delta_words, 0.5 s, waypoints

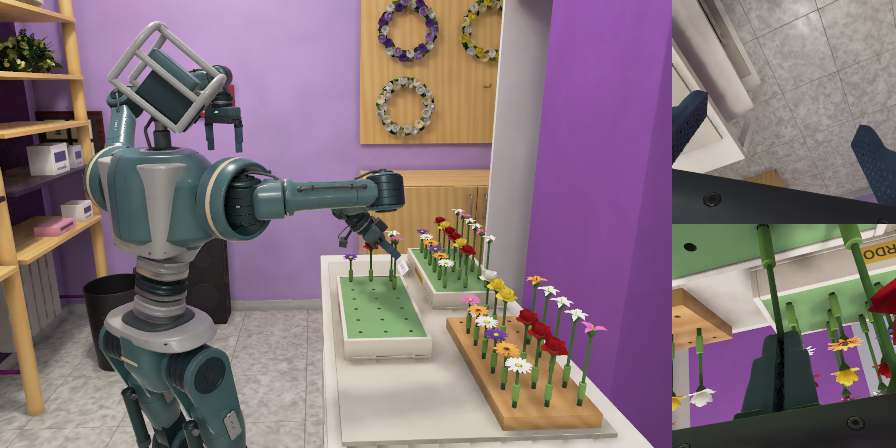R 172 468 1370, 72 69 2, -4 0 100, 3. L -341 174 1525, 0 100 0, -83 0 56, 110. Base. Camera 639, 0 26 96, 100 0 0

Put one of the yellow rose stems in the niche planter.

R right 1 near 1 tipleft 1 open 19 L right 2 away 1 tipaway 0 B500500500
